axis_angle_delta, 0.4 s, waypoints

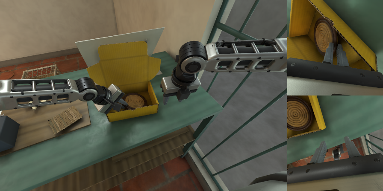R 395 -189 954, 17 0 -99, 0 -100 0, 50. L 478 3 868, 24 -49 -84, -36 76 -55, 11. Base. Head -12 49. Camera 117 -16 1331, 65 -14 -75, -21 -98 0

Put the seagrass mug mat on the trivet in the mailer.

left position: 0.9 -1.9 -0.3; rotation: 0.91 0.41 -0.01 3.9; gripper: 7.8
base: 0.0 0.0 0.0
